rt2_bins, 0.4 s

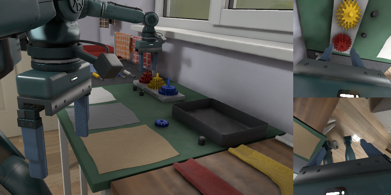R 334 -113 130, 0 0 -100, 0 -100 0, 110. L 276 688 82, 0 -1 -100, -77 -64 1, 53. Base. Camera 530 -422 327, -21 92 -32, 97 23 3

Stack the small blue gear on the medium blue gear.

0 128 128 128 128 128 128 0 142 90 149 128 128 128 133 128 128 128
